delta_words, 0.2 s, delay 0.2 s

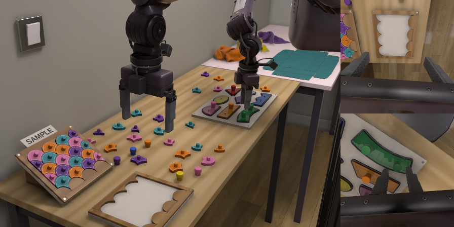R 279 536 1323, 0 100 0, 13 0 -99, 34. L -48 374 814, 0 100 0, 84 0 -54, 110. Base. Camera 609, 1 40 92, 100 -1 0

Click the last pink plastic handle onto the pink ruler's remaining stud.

R up 14 L right 0 B500500500
